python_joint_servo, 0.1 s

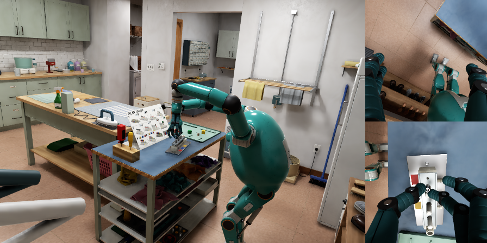R joints 116 27 -76 66 97 -91 62, 548 42 947, 0 0 -100, 100 3 0, 13, tips 0 -9 146, 12 34 147, -12 9 146. L joints 23 136 7 90 -45 95 -58, 398 426 1156, 0 0 -100, 35 -94 0, 126, tips 0 75 145, 12 -74 147, -12 -74 147. Torso joints 424. Base. Camera -93 1633 1597, 33 -90 -29, -93 -37 7
right.servo_j([2.030, 0.466, -1.335, 1.152, 1.692, -1.592, 1.090])
right.gripper.move(0.013)
right.move_thumb(0.000, -0.009, 0.146)
right.move_index(0.012, 0.034, 0.147)
right.move_middle(-0.012, 0.009, 0.146)
left.servo_j([0.395, 2.365, 0.124, 1.578, -0.788, 1.663, -1.010])
left.gripper.move(0.126)
left.move_thumb(0.000, 0.075, 0.145)
left.move_index(0.012, -0.074, 0.147)
left.move_middle(-0.012, -0.074, 0.147)
torso.move(0.424)
base.move(0.000, 0.000, 0.000)

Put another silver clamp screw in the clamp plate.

right.servo_j([2.027, 0.467, -1.335, 1.157, 1.688, -1.587, 1.093])
right.gripper.move(0.000)
right.move_thumb(0.000, -0.006, 0.145)
right.move_middle(-0.012, 0.004, 0.145)
